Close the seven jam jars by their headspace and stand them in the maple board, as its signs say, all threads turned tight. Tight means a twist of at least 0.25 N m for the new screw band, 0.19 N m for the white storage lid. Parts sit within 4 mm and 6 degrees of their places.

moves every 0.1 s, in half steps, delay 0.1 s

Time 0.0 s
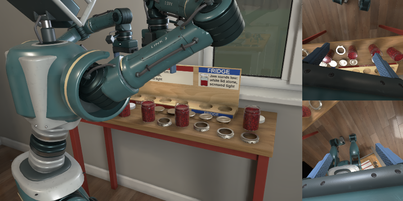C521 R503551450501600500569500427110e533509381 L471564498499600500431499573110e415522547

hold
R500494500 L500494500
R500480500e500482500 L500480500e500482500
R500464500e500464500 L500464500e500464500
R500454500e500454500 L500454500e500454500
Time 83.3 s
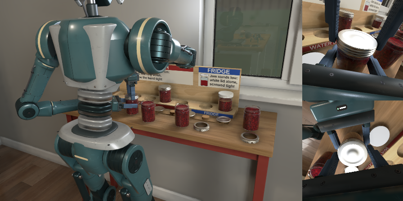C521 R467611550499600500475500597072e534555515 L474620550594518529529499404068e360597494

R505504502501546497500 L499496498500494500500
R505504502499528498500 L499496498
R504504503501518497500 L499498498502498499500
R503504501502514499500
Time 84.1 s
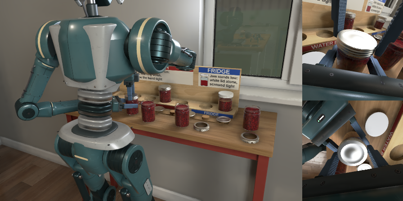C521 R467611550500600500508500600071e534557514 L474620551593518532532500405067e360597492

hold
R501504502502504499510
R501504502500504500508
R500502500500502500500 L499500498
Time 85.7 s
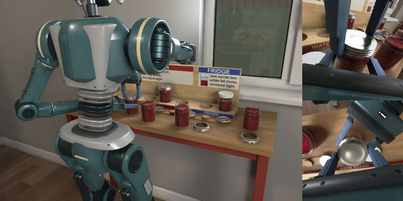C521 R467611551501600500407501536071e535551516 L474620550593517533533500406067e361597492

hold
R499500498500504500500
R499500498500512500500
R500500500500520500500
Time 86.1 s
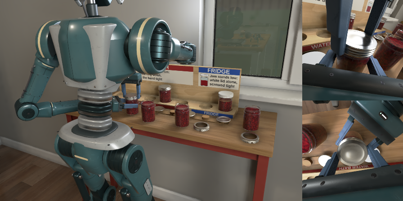C521 R467611551500600500407500537071e535551516 L474620550593517532533500405067e361597492

R500500500500524500500
R500500500500524500500
R500500500500498500500 L500498500500498500500
hold
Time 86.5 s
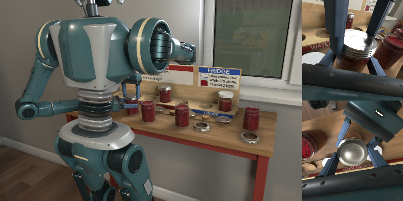C521 R467611550501600500412501547071e535551516 L474620550594518530531500405068e360597493

hold
hold
hold
L499498498499504498515
R500496500 L499500498500504500500
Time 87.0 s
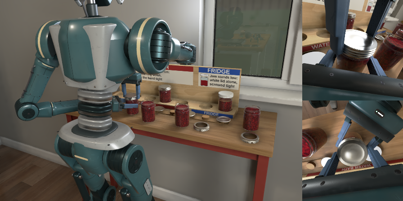C521 R467611550500600500410500544070e535551516 L474620550593518533533500406067e361597492

R500482500501498502500
R503462501501494502500
R518440504500472500500
R535422506498446501500 L501500497
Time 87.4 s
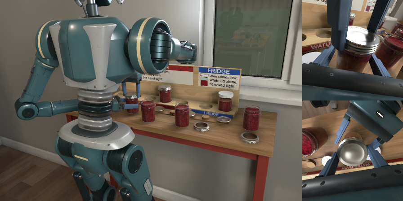C521 R468608550500600500409500542070e536550516 L474620550593518531532500405082e360597493

R550420509496426502500 L498496483500506500500
R558426510496412502500 L495494462500514500506
R562428510498406501500 L491490432500524500500
R562428510497404499500 L489484411499532498500
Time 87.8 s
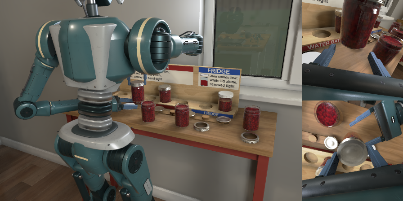C521 R478592552500600497400500491070e542540514 L473619546595518526527500404085e358596493

R562428510496404497500 L489486415499530498500
R563432512496406497500 L490490435500524500500
R567440514499406498500e525456480 L494492458500516500500
R571450514499404498500e529450473 L499496476500510500500
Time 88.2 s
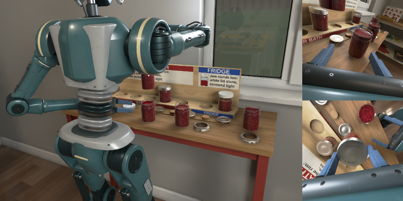C521 R491577555505600496430500428070e549530510 L471617530598517506506500400088e352591492

R578468515498406496500e531466470 L499498489
R585486516498406496500
R589500518501406497500 L500500500
R585508518503408496500
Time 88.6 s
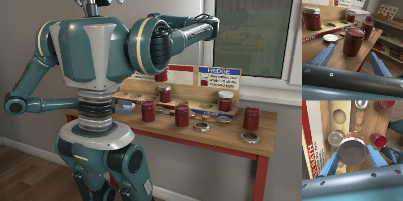C521 R508571558509600499494500400070e556524504 L470616526598517502502500400088e350590492

R576526516503408496500
R567544514502408495500
R561556513503410496500
R553560510503418496500
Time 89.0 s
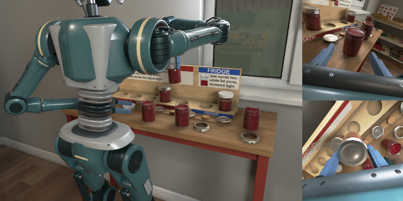C521 R525577562510599508559500419070e563528495 L470616526598517502502500400088e351590492

R535574506501444497500
R518584504502470499500
R507576501500486500500
R502556499
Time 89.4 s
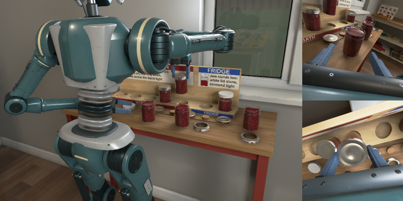C521 R534593564507599512588500452070e567536490 L470616526598517502502500400088e351590492

R497534499
R498518501
R498506501
hold
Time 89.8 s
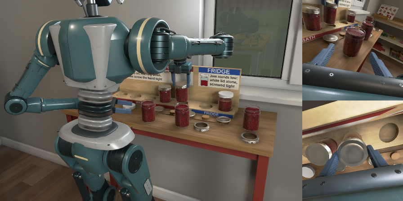C521 R534603564506599512589500454070e566541490 L470616526598517502502500400088e351590492

hold
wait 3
R499494498
hold
hold
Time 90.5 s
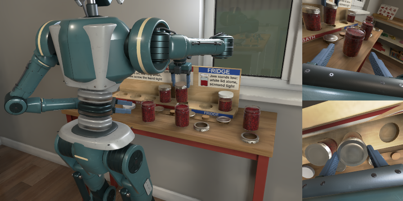C521 R534603564506599512589500454070e566541491 L470616526598517502502500400088e351590492

hold
R500498500502500499500
R502502499
R501504497
R499504498
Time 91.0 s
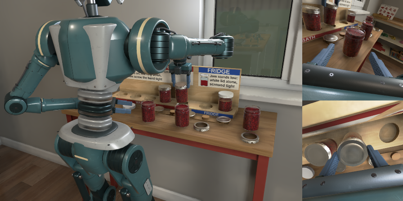C521 R534604564507599513589500454070e567541490 L470616526598517502502500400088e351590492

R497504499
R499504498
R498502496
R496500493
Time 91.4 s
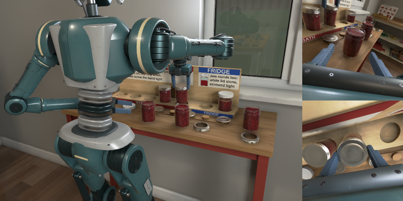C521 R534605564507599513589500454070e566542490 L470616526598517502502500400088e351590492

R497500495498500501500
R500502500495500503500
R500502504491500505500
R501502506491500505500
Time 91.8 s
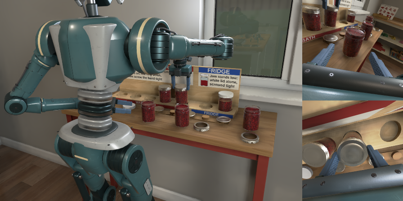C521 R534606563505599510589500454070e566542490 L470616526598517502502500400088e351590492

R503504505493500504500
R503504505495500503500
R503504505495500503500
R503504505496500502500
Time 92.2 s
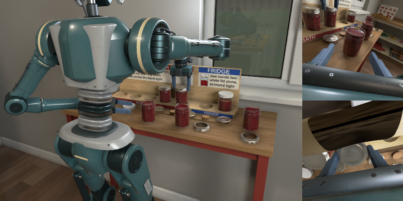C521 R534608565502600504589500454070e564543493 L470616526598517502502500400088e351590492

R502504504496500502500
R499506503498500501511
R501504502
hold
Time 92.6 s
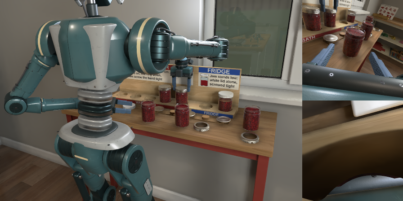C521 R535609565501600502589500454075e563544494 L470616526598517502502500400088e351590492

hold
hold
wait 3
R500502500
hold
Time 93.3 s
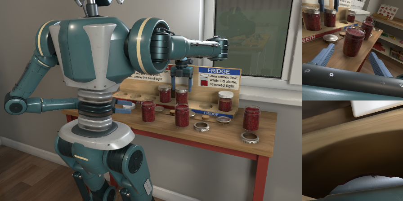C521 R535609565501600502589500454081e563544494 L470616526598517502502500400088e351590492

hold
R501486497500498500500
R502472490500496500500
R504458473500488500500
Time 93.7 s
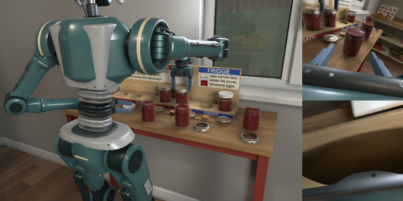C521 R535606564501600502589500455081e564543493 L470616526598517502502500400088e351590492

R508456451498478501495
R513474427498468501500
R515500413498462501500e539490429
R513536418498460501500e530504437
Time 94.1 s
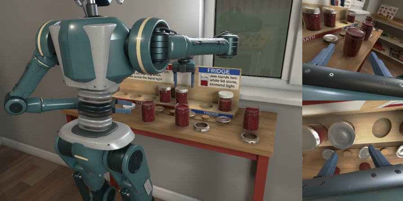C521 R537601550501600502597500476076e572539481 L470616526598517502502500400088e351590492

R511564431498460501500
R509582441497460499500
R509582448497462499500
R507566458498472501500
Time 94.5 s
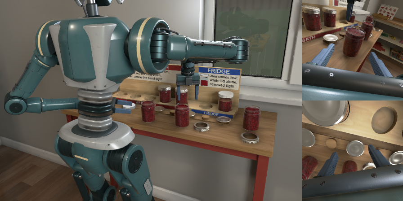C521 R539615538500600501600500502076e575543473 L470616526598517502502500400088e351590492

R505546470500480500500
R502528483500488500500
R500516491500492500500
R503506496
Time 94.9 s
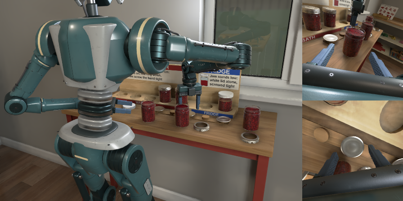C521 R540624532500600500599500516076e575547468 L470616526598517502502500400088e351590492

hold
R500500500
hold
L502500499
R498502501 L515502499
R499506503 L533506498
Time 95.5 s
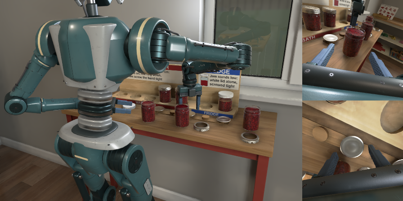C521 R540625532500600500599500517076e575547468 L470616526598517502502500400088e351590492

R500510504 L553512497
R499514503 L566514497
R499518503 L570514499
R499520503 L566514501
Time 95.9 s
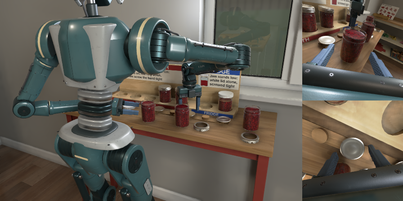C521 R540627532500600500599500517076e575548469 L481618525599517502502500400088e359596495

R498514501 L556512502
R500508500 L544508502
L528504501
R500500500498500501486 L513504500500500500469
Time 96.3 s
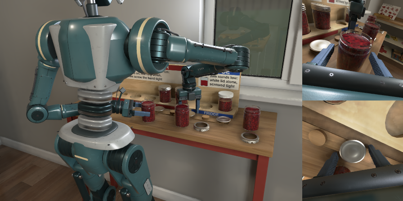C521 R540630533500600500599500517076e574549470 L495620526599517502502500400088e372603495

L504502500
hold
hold
hold
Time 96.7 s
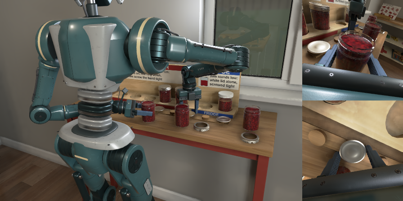C521 R540630533500600500599500517065e574549470 L496621526599517502502500400068e372603495

hold
R500498500500500500497 L500498500
R496486500 L499490503500504500500
R488468502502496499500 L497480506500512500500
R465444507502488499500 L494468514500524500500e496502552
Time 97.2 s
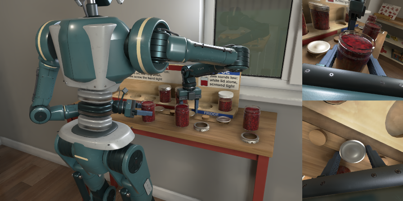C521 R540629533500600500599500517064e574549470 L496620526598517500500500400067e372603496

R441426513500480500500 L491468521500534500500
R425418517498476501500 L485476528500540500500
R417416519498472501500 L483488532500542500500
R413420519500472500500e476466565 L485502531499542498500
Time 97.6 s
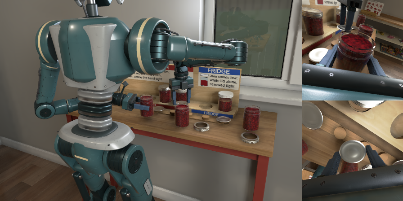C521 R529614535500600500595500530064e573544475 L493615530596518477477500403067e372603511

R408430519500472500500e468466571 L485512528499538498500
R399456522500472500500 L487514523502530499500
R389480525501472502500 L491512516502524499500
R386498524499472503500 L495510507500516500500
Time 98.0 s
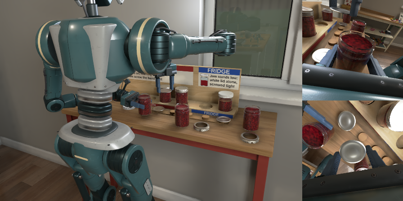C521 R508600539501600500587499550064e566538491 L490617536586517451450500413067e378602525

R394506522498474501500 L497506504500508500500
R416514517500480500500
R442520510501486502500
R467518506501490502500
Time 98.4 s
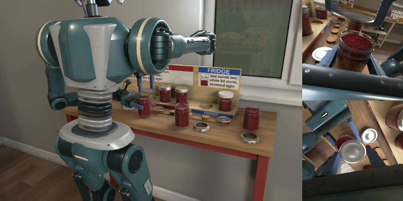C521 R486600544501600499576500565064e552540507 L489619537581517444443501418067e380602529

R484512504 L500498500
R494506501500498500500
hold
R500500500
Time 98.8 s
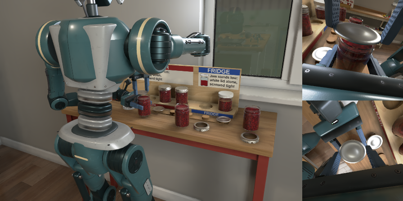C521 R481603545500600499573500569064e548541510 L489619537581517445444501417067e380602529

hold
R500502500
R505506493
R510512485
R510516485499500498500
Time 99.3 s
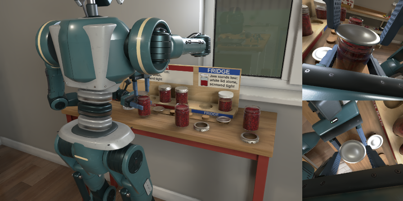C521 R482604544500600499573500569064e549542509 L489619537581517445444501417067e380602529

R510516488
R505512493
R501508497
hold
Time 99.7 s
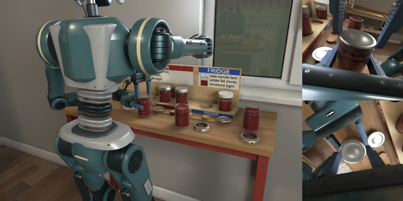C521 R483607542501600499573500569064e550543508 L489619537581518445444501417067e380602529

R500502500500500500510
R500502500
hold
hold
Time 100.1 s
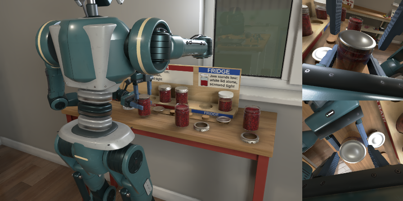C521 R483608542501600499573500569074e550544508 L489619537581517445444500417067e380602528

R502498499
R509488495500504500500
R520480487500510500500
R547482468500524500500
R574490452500538500510
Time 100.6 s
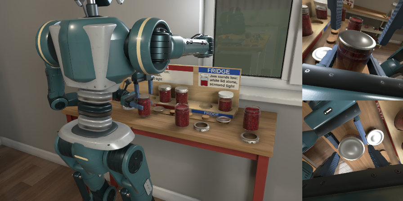C521 R486606541501600499575500566074e552542506 L489619537581517445444501417067e380602529

R593496441500546500500
R599500436500550500500
R600500433499550498500
R600500433499550498500
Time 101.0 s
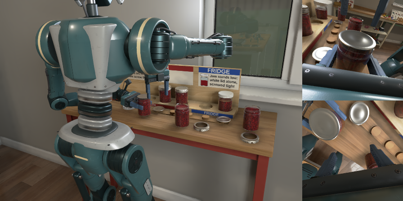C521 R504604529500600499592501538084e568541488 L489619537581517445444501417067e380602529

R600500433499552498500
R603500434499552498500
R601500435499552498500
R600500433500550500500
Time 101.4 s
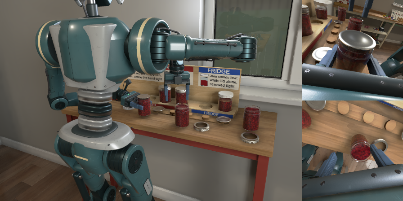C521 R526604515500600499600500500084e578539460 L489619537581517445444501417067e380602529

R600500433500550500500
R602500432499548498500
R603500434499536498500
R603500434499522498500
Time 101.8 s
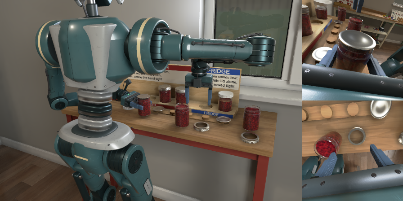C521 R551604499499600500592501460084e576535425 L489619537581517445444501417067e380602529

R602502432499512498500
R600506433
R592524440500500500500
R585546446
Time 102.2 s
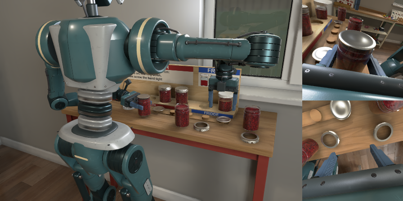C521 R571605486500600500588500453084e571532412 L489619537581517445444501417067e380602529

R577564452
R568572457
R552560466
R537544476
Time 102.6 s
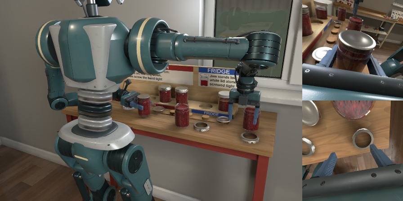C521 R588618475499600500588501453084e569531409 L489619537581517445444501417067e380602529

R522526486
R511514492502500499500
R505506497
hold
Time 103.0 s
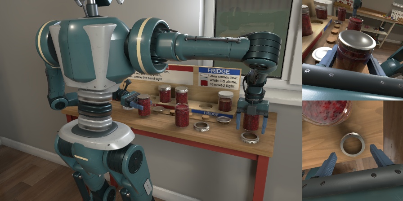C521 R594625472500600500588501453084e570532410 L489619537581517445444501417067e380602529

hold
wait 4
R500498500
hold
hold
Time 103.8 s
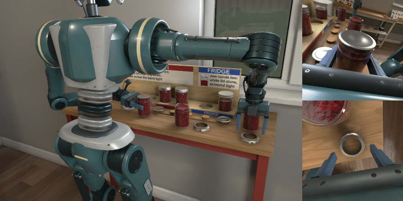C521 R594625472500600500588500453084e570532410 L489619537581517445444501417067e380602529

hold
R499516503
R501532506
R501540506
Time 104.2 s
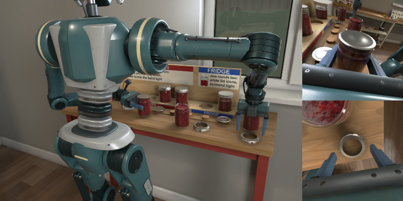C521 R594627472500600500588501453084e570532411 L489619537581517445444501417067e380602529

R501536502
R500524500
R500512500499500498477
hold
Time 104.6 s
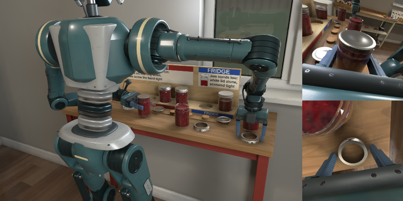C521 R594634473500600500588500453084e572534415 L489619537581517445444501417067e380602529

hold
R500500500
hold
hold
R499498498 L499498498
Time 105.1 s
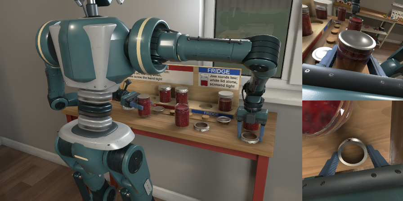C521 R594634473500600500588500453072e572534415 L489619537581517445444501417067e380602529

R496486493 L493494488
R491472482 L487490475
R477464456 L482486466
R464464433 L480486463498502501500
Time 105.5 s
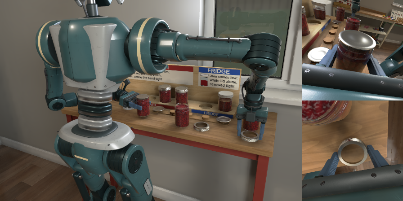C521 R593630470500600500588500453072e571533412 L488618533581517445444501417067e378601527

R464472433 L484490470
R472480447 L491494482
R481488465 L496496493499500498500
R488494482
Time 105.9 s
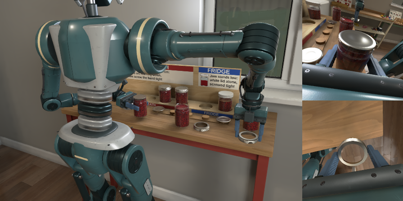C521 R586624456500600500588500453072e561525399 L485616528581517444443500418067e373601524

R494498492
hold
hold
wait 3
B500503500
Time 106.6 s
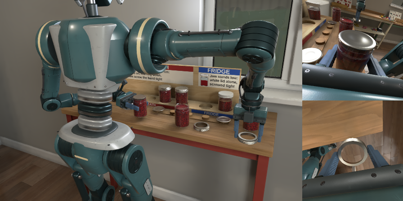C521 R585624455500600500588500453072e561524398 L485616528581517444443500418067e373601524

B500509500
B500516500
B500523500
B501527500
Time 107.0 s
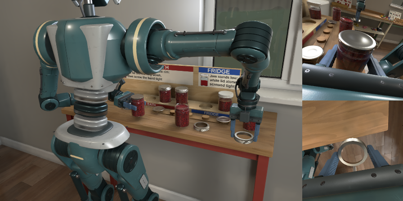C521 R581624457500600500588500453072e558524400 L481616530581517444443500418067e370601526

L498498501 B501531500
B500533500
B500534500
B500534501
